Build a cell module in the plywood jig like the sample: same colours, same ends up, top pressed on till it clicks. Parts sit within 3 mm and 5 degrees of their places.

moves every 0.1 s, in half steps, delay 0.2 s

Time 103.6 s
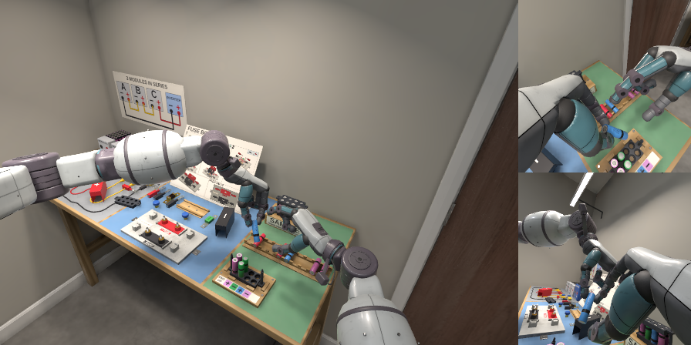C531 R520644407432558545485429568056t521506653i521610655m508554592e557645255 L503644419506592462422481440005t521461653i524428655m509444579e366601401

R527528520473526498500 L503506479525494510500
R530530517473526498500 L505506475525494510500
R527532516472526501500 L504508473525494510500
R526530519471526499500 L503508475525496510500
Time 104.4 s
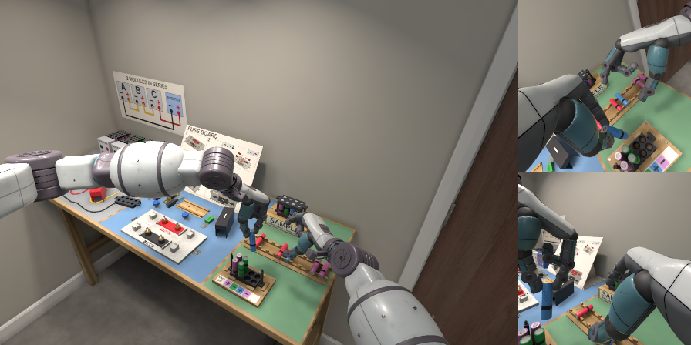C531 R530657414447574540513460591056t521506653i521610655m508554593e573623256 L502648413497600492428492431005t521461653i524428655m509444579e369600402

R530530521471526499500e492498531 L504506476524496511500
R527532520471526499500e488504536 L502508477523496509500
R527530523471526499500 L503510482520496509500t503489497
R526532522471526499500 L502512485516496506500
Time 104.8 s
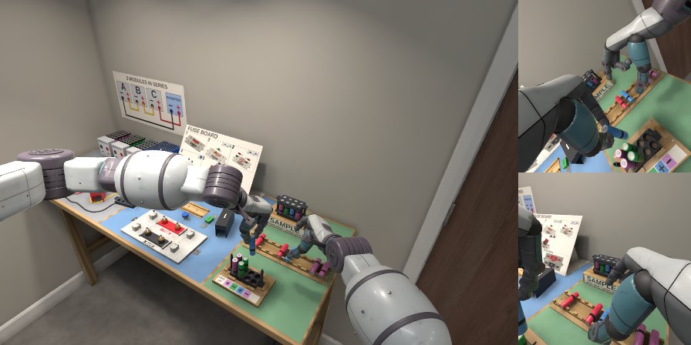C531 R537664418454583533531481593056t521506653i521610655m508554593e573617264 L503650408489599511432500427005t521461653i524428655m509444579e377599403

R525538520475524497500 L502512492510498505500
R519544514477520498500 L500516496
R510544508487512499500 L499512498
R503536505494506499500
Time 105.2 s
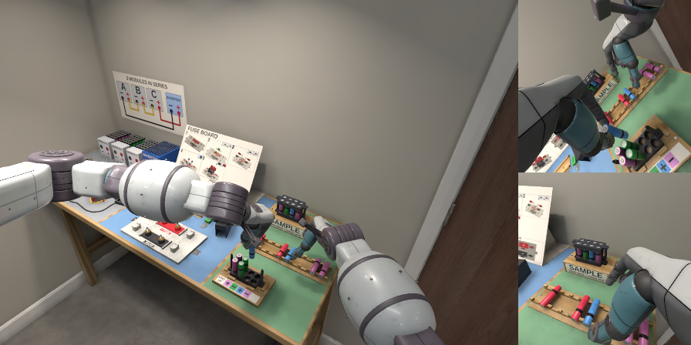C531 R543671422458587525546496589056t521506653i521610655m508554593e571618270 L503652406485597520434505425005t522461653i524428655m509444579e380600402

R500524500 L500500500502500499500
hold
hold
hold
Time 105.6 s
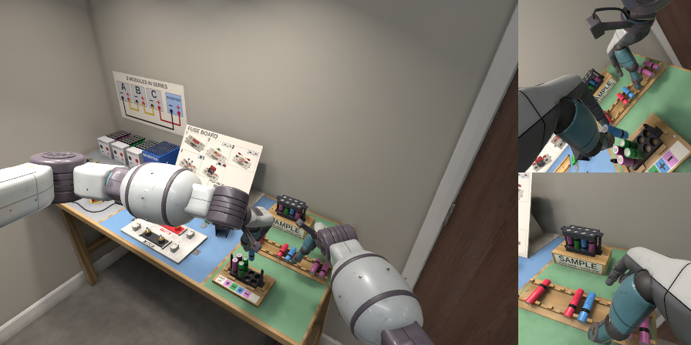C531 R544678422460589522551502586056t521506653i521610655m508554593e568620273 L503653406484596521434506426005t522461653i524428655m509444579e381601402

R490508506t500502500 L503518501497498502500
R480518513t500504500i500497500 L506538501493498504500
R471530518i500498500 L506554501
R472534520500498500500t500501500i500501500e482512524 L501556502e503520493
